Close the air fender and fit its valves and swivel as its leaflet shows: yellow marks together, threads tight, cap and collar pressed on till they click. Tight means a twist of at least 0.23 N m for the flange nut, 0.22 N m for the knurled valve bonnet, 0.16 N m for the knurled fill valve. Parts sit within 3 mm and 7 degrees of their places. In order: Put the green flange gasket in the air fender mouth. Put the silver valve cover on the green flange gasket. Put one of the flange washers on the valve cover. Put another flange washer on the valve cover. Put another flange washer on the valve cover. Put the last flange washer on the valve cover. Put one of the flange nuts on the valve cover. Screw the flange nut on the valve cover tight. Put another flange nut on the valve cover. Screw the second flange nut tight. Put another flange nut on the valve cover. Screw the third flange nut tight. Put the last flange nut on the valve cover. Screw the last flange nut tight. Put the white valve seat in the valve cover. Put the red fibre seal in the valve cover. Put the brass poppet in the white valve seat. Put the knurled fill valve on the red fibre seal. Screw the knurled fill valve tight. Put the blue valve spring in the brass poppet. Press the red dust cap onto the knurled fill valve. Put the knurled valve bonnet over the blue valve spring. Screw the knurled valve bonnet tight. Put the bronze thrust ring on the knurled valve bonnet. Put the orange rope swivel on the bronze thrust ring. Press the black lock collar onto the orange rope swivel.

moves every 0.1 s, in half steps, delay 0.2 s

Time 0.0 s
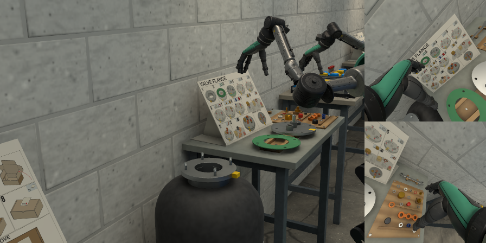C515 R652578777500600500433499574096t515488623i521606624m504606625r487607622l472604602e743564786 L571566696501600499568499427096t515512623i521394624m504394625r487393622l472396602e606571615

hold
B499503503
B497510510
B494520519
B491530528
L494502489 B488538535
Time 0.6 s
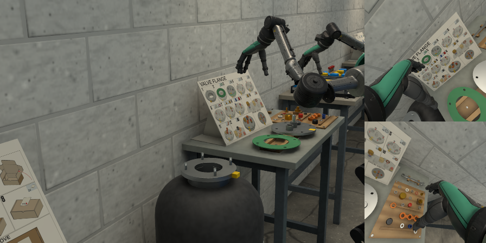C515 R649578775499600500431500573096t515488623i521606624m504606625r487607622l472604602e740564785 L570566692500600499569499428096t515512623i521394624m504394625r487393622l472396602e606571613

B486543541
B485545544
B485545544
B485543541
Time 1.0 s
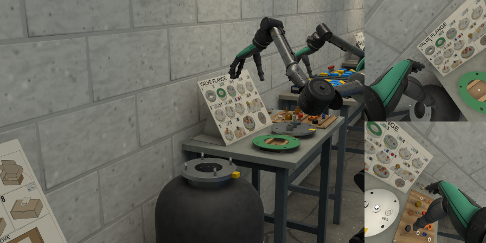C515 R630578751500600500424500565096t515488623i521606624m504606625r487607622l472604602e722564773 L559567660501600499577499436096t515512623i521394624m504394625r487393622l472396602e605571588

B487539537
B490532530
B493523522
B496512512
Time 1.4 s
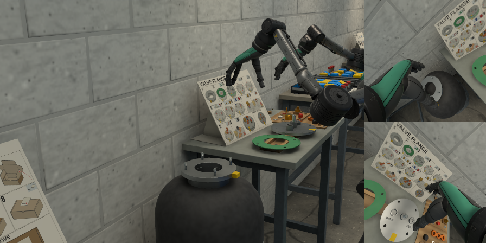C515 R613578723500600501417499556096t515488623i521606624m504606625r487607622l472604602e701564755 L553566625501600500583499445096t515512623i521394624m504394625r487393622l472396602e606571558

hold
hold
hold
hold
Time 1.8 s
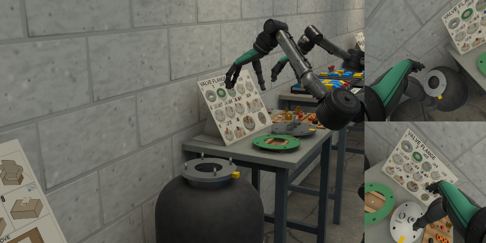C515 R609578716500600501415499553096t515488623i521606624m504606625r487607622l472604602e694564749 L553566616501600500585499447096t515512623i521394624m504394625r487393622l472396602e608571548

hold
hold
hold
hold
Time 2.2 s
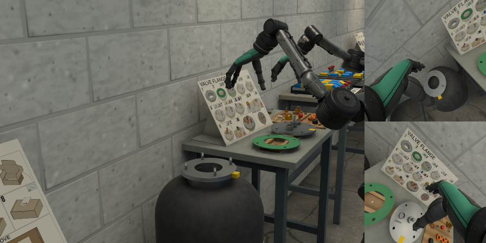C515 R609578716499600500415499553096t515488623i521606624m504606625r487607622l472604602e694564749 L552566616501600500585499447096t515512623i521394624m504394625r487393622l472396602e608571548

hold
hold
hold
Lr500502501
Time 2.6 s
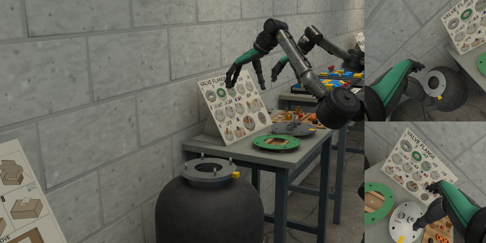C515 R609578717499600500416499553096t515488623i521606624m504606625r487607622l472604602e694564749 L553566617501600500585499447096t515512623i521394624m504394625r487393622l472396602e608571548

Li501500500m501500500r500525500l501510505
Li502500500m502500500r501555484l504540505
Li502500500r502560458l507562484
Lr502539446l506553457
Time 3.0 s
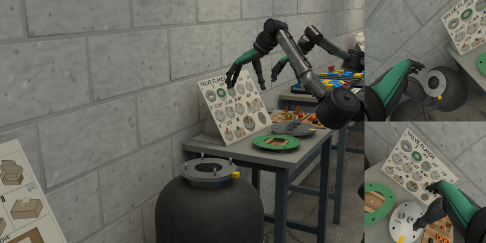C515 R609578716499600500416499553096t515488623i521606624m504606625r487607622l472604602e694564749 L553566616501600500585499447096t515512623i522394624m504394625r487408623l472401605e608571548

Ll503525456
Li501500500l500503472
Lr500500496l500500493
Ll501500498
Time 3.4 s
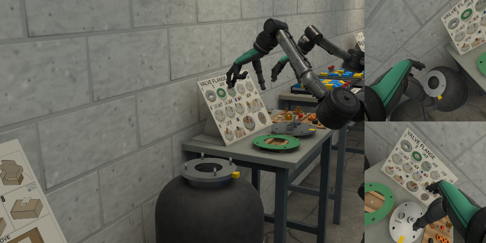C515 R609578716499600500416499553096t515488623i521606624m504606625r487607622l472604602e694564749 L553566616501600500585499447096t515512623i523394624m506394625r490460568l479462566e608571548

Rr500498500 Ll501500498
Ri501500500m501500500r500475500l501490505 Ll501500498
Ri502500500m502500500r501445484l504460505 Ll500500498
Rr502440459l507438484 Ll500499499
Ri502500500r502461446l506447457 Ll500499499
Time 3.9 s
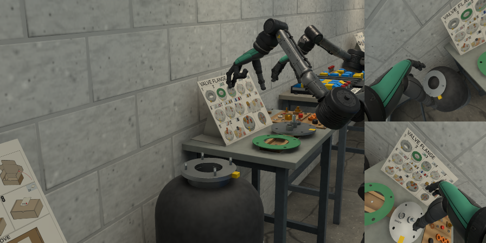C515 R609578716499600500416499553096t515488623i522605624m504606625r487591622l472599605e694564749 L553566616501600500585499447096t515512623i524395624m506394625r490460567l479462561e608571548

Rr502486464l503475456
Rr501498487l500497472
Rr500500498l500500493
R502502500t500503501i500494501m500497500r500501496l500501496 L502502502t500497501i500506501m500503500
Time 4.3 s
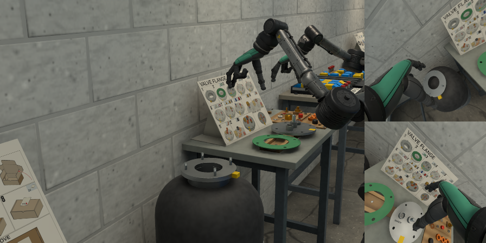C515 R609578716499600500416499554096t515488623i524605624m506606625r490540570l479538566e694564749 L553566616501600500585499447096t515512623i524395624m506394625r490460567l479461560e608571548

R507510507500496500500t500509501i500488501m500491500 L509516516t500491501i500512501m500509500
R513520515500492500500t500511501i500486501m500488500 L516534532t500488501i500514501m500512500
R520532522500488500500t500512500i500488500m500488500 L524552552t500488500i500512500m500512500
R525540529500486500500t500511500i500489500m500488500 L530564565t500489500i500511500m500512500
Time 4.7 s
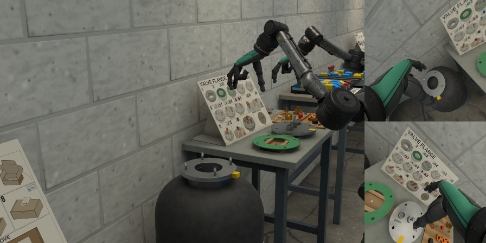C515 R610579717499600500415499552090t515494624i524596626m506601625r490540567l478539560e695565749 L554569618501600500585499447090t515506624i524404626m506400625r490460567l479461560e608571548

R530550534500484500500t500512500i500489500m500488500 L534574574t500494500i500504500m500511500
R533554537500482500500t500514500i500489500m500488500 L536576576500498500500t500493500i500504500m500505500
R533558539498480500500t500511500i500495500m500489500 L536578576500492500500t500498500i499500500m501500500
R535558540498480500500t500504500i500496500m500495500 L536578574500484500500t500485499i499508499m500505499r500500498l500500499
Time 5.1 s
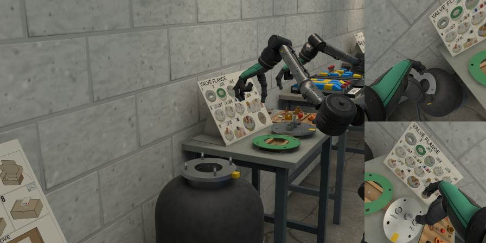C515 R615588723499600501410499543060t515508624i524582626m506585625r490540566l478539560e705569753 L560583632501600499585499447065t515494624i524415626m506414625r490460567l479461560e607576550

R535560540500480500500t500503500m500496500 L536578574500470502500t500498500i500501500m500502500r500500499l501500500
R533556537500482500500t500504499i500496499m500498499 L536578574502456502500t500487499i500506500m500508499r500500499l500500499
R530550534500484500500t501516497i499491498m500492498r500500497l501500498 L534576574501436504500t500505500i501497500m500499500r500500501l500500501
R525542529500486500500t500502500i500499500m500498500r500500499l501500500 L531570569501424504500
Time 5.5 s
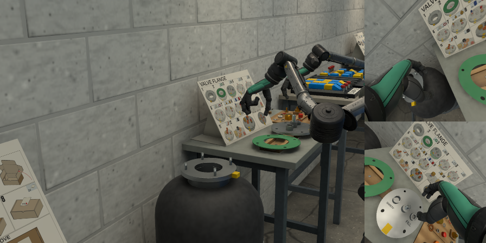C515 R622601731500600500404500529046t515516624i524576626m506577625r490540566l478539560e721573755 L568599647500600499592499462053t515486624i523419625m506417625r490460565l479461559e605585560

R518528520500490500500t500497501i500503501m501502501r500500501 L526554554501428504500m500497501e488524602
R510516512 L520538541502440502500e474464568
R507510505500496500500r500500501 L516530532500446502500e462408549
R505510505 L515530529500440502500e462384558
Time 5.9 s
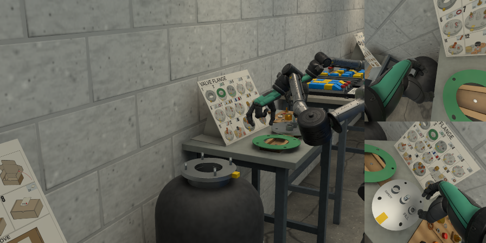C515 R627608737500600500402500521040t515520624i524575625m506575625r490540566l479539559e731574755 L574612660498600499600502510058t515489624i524417625m506417625r490460566l478461560e602593580

R505508505500498500500 L515534529502434502500e475390573
R505506505500498500500 L511528525500444502500e490424569
R503502505 L507516518500462502500e500458553
R502502500500498500500 L506508509500480500500e502480531
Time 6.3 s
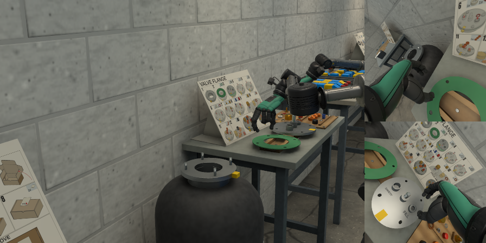C515 R628610738500600500402500519043t515518624i524576626m507577625r490540566l479539560e733574755 L577619666495600498586505550058t515490624i524417625m506417626r490460566l478461560e595573593

L504504503502490500500e501490515
L502502500500494500500
R500500500 L502502502e500490508
L502502502e499486504
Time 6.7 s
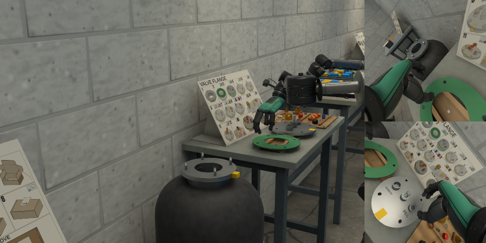C515 R628611738500600500402500518043t515518624i524576626m507577625r490540566l479539560e734574755 L578620668495600498578505562058t515490624i524417625m506417626r490460566l478461560e596567601

R502500502 Le500484502
hold
hold
hold
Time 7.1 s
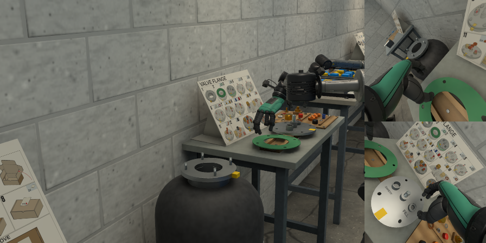C515 R628611738500600500402500518043t515518624i524576626m507577625r490540566l479539560e734574755 L578621669495600497578506563058t515490624i524417625m506417626r490460566l478461560e596565602

hold
L500522500500500498500e500496502
L502544500e500494508
L502556500498500498500e502496513
L500554502e503498515
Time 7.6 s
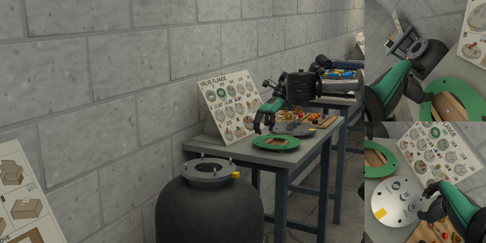C515 R628611738500600500402500518043t515518624i524576626m507577625r490540566l479539560e734574755 L578622668495600497578505563058t515490624i524417625m506417626r490460566l478461560e596564602

L500548502e504506513
L500538500e502512509
L502524498
hold
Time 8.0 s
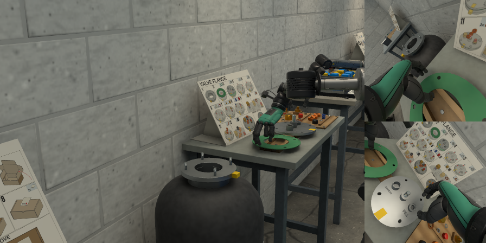C515 R628611738500600500402500518043t515518624i524576626m507577625r490540566l479539560e734573755 L578633669496600497578505563058t515490624i524417625m506417626r490460566l478461560e596564605

L500500500
hold
hold
hold
Lt500494500i500506500m500505499
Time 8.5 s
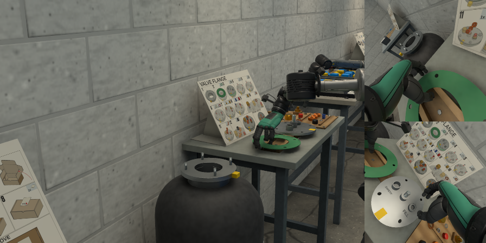C515 R628611738500600500402500518043t515518624i524576626m507577625r490540566l479539560e734574755 L578637669496600497578505563058t515490624i524417625m506417626r490460566l478461560e596566605

Lm500505499
Lt500494500m500505500
Lt500496500i500505500m500504500
Lt500496500i500505500m500504500
Lm500505500
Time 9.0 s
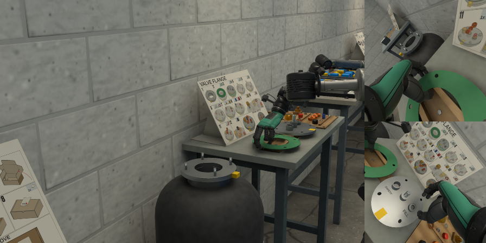C515 R628611738500600500402500518043t515518624i524576626m507577625r490540566l479539560e734574755 L578637669496600497578505563047t515484624i524422625m506422625r490460566l478461560e596566605

Lt500496500i499501500m500501500
Lt501487498i499504499m500504499r500500497l501500498
Lt501479496i499508499m500508498
Lt502479495i499510498m500509497l501499497
Lt502478495i499512498m500511497r500500497l501500497
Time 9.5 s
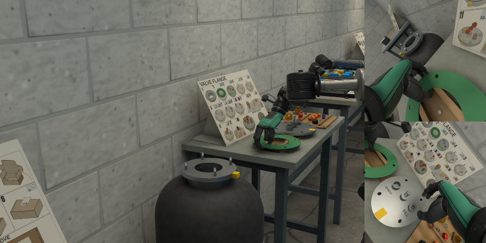C515 R628611738500600500402500518043t515518624i524576626m507577625r490540566l479539560e734574755 L578637669496600497578505563043t515482624i524424625m506424625r490460565l479461559e596566605

hold
Lr500500497l500500498
Lr500500497l500500498
hold
L500490500r500499497l500499498
L500476500
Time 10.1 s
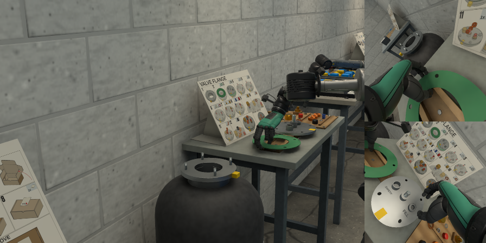C515 R628611738500600500402500518043t515518624i524576626m507577625r490540566l479539560e734574755 L578637669496600497578505563042t515481624i524425625m506424625r490460560l479460554e596566605

L500454498
L499436496r500499498l500499498e498456489
L489432473e499428475
L474446436e498430440
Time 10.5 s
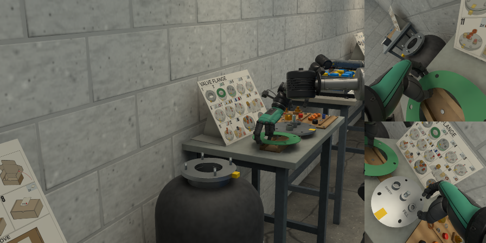C515 R628611738500600500402500518043t515518624i524576626m507577625r490540566l479539560e734574755 L578630668496600497578505563042t515481624i524425625m506425625r490459558l478459553e596564604

L464466405r500498499e498456410
L460484392e500482396
L456492391e507494395
L458496392e513504393
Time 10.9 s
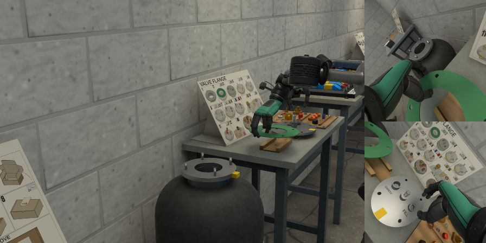C515 R629611738500600500402500518043t515518624i524576626m507577625r490540566l479539560e734573755 L572621655496600497578505563041t515481624i524425625m506425625r490458556l478458551e595552593

L458492394e521506396
L458494392e528506400
L456490391
L459494390
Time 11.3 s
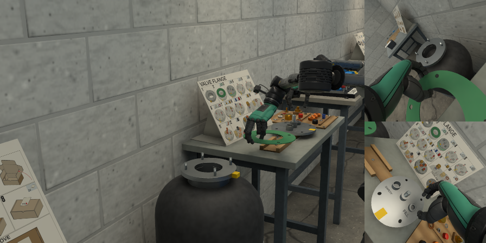C515 R628611738500600500402500518043t515518624i524576626m507577625r490540566l479539560e734574755 L563620632496600497578505563041t515481624i524425625m506425625r490457556l478458551e598552571

L458494392
L458494392
L456494391
L458494392
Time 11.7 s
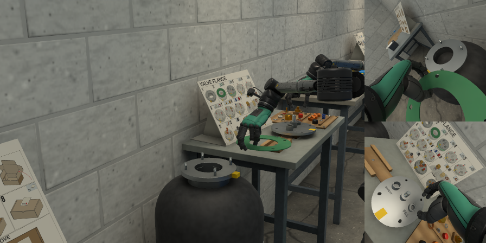C515 R628611738500600500402500518043t515518624i524576626m507577625r490540566l479539560e734574755 L554619610497600497578504563041t515481624i524425625m506425625r490457556l478458551e606555551

L459494398
L463492407
L472494425
L482496449
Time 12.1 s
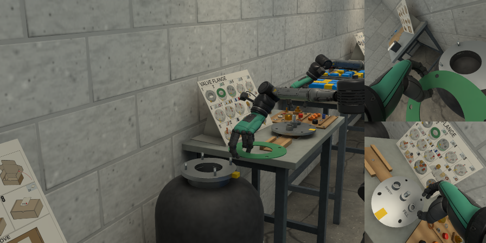C515 R628611738500600500402500518043t515518624i524576626m507577625r490540566l479539560e734574755 L545618588497600497578504563041t515481624i524425625m506425625r490457556l478458551e616560538

L489498473
L494498487
L497498493
L499498496
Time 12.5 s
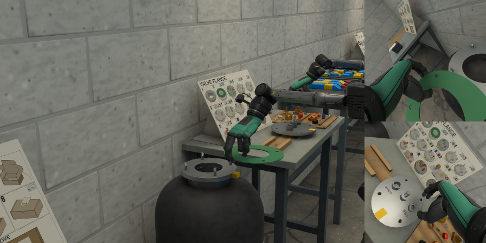C515 R628611738500600500402500518043t515518624i524576626m507577625r490540566l479539560e734574755 L541617579497600497578505563041t515481624i524425625m506425625r490457556l478458551e621562533

hold
hold
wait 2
L484504509502500498500
L465510520
